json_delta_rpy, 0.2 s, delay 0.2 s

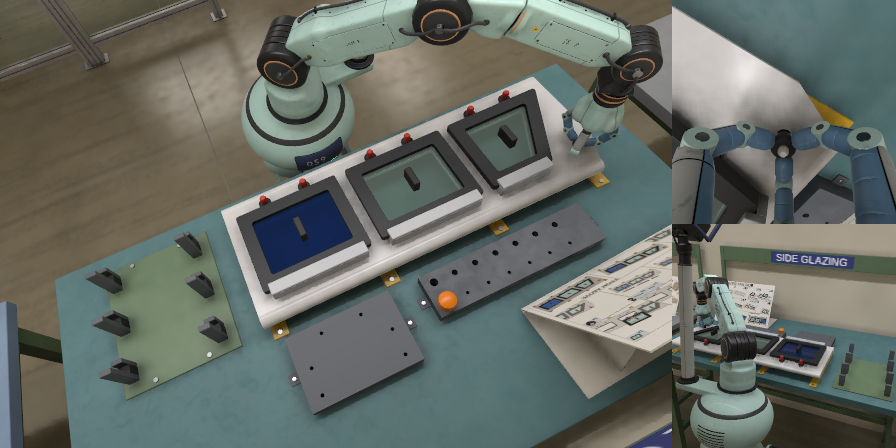R 417 509 59, 0 0 -100, 100 -2 0, 19, tips 0 -18 132, 15 8 132, -14 8 131. Base. Camera 759 -175 866, -46 11 -88, 43 90 -11

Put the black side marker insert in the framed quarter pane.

{"arm": {"position": {"x": 0.0, "y": 0.2, "z": -3.3}, "grip": 0.03}}
